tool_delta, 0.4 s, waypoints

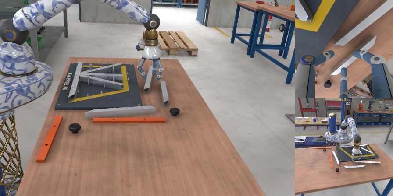R 52 508 1364, 7 100 3, 96 -8 27, 56, tips 0 -36 146, 31 18 147, -31 18 147. Base. Camera 604, 2 42 91, 100 -6 0

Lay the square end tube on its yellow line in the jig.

R469560520498498525499t500501500i500500500m500500500 B500500500
